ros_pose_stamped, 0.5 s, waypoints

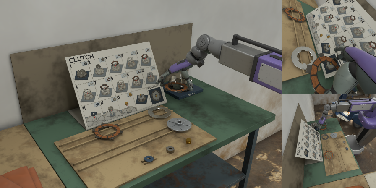R 719 177 113, 3 -2 -100, 65 76 0, 93, tips 20 -18 118, 25 130 102, 4 114 120, -15 125 109, -32 110 92. Base. Camera -258 863 656, 80 -42 -44, -46 -89 1
pose: {position: {x: 0.7187, y: 0.1774, z: 0.1132}, orientation: {x: 0.347, y: 0.938, z: -0.004, w: 0.016}}
gripper: {position: 0.0931}
thumb: {thumb_x: 0.0203, thumb_y: -0.0177, thumb_z: 0.1178}
index: {index_x: 0.0246, index_y: 0.1300, index_z: 0.1016}
middle: {middle_x: 0.0039, middle_y: 0.1136, middle_z: 0.1203}
ring: {ring_x: -0.0146, ring_y: 0.1247, ring_z: 0.1093}
little: {little_x: -0.0324, little_y: 0.1102, little_z: 0.0924}
base: {forward: 0.0000, left: 0.0000, turn_left: 0.000}

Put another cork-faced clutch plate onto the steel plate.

pose: {position: {x: 0.8092, y: 0.0841, z: 0.1183}, orientation: {x: 0.364, y: 0.931, z: -0.005, w: 0.023}}
thumb: {thumb_x: 0.0200, thumb_y: -0.0125, thumb_z: 0.1197}
index: {index_x: 0.0243, index_y: 0.1308, index_z: 0.1021}
middle: {middle_x: 0.0043, middle_y: 0.1080, middle_z: 0.1220}
ring: {ring_x: -0.0146, ring_y: 0.1246, ring_z: 0.1093}
little: {little_x: -0.0324, little_y: 0.1104, little_z: 0.0926}
